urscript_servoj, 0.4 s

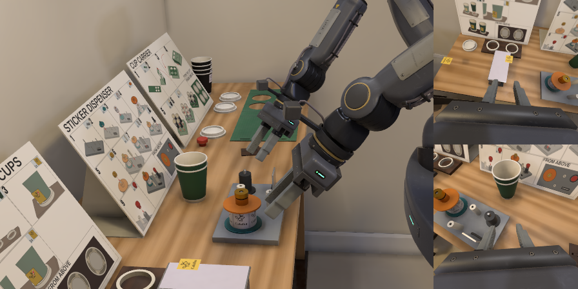R joints 14 31 13 118 -135 2 -87, 518 -152 892, 55 34 -77, 52 -85 0, 45. L joints 12 -3 5 132 108 -13 55, 434 291 997, 67 6 -74, 9 -100 0, 34. Torso joints 493. Base. Camera 349 1086 1444, 19 -90 -39, -98 -18 -7
servoj([0.2363, 0.5375, 0.2271, 2.0577, -2.3629, 0.0308, -1.5116]) # right
rq_move(151) # right
servoj([0.2182, -0.0436, 0.0793, 2.3068, 1.8925, -0.2257, 0.9634]) # left
rq_move(177) # left
set_torso([0.493])
set_base([0.000, 0.000, 0.0000])

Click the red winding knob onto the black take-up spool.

servoj([0.3255, 0.5013, 0.1649, 2.0098, -2.2754, 0.0821, -1.4589]) # right
servoj([0.2180, -0.0427, 0.0796, 2.3059, 1.8917, -0.2264, 0.9645]) # left
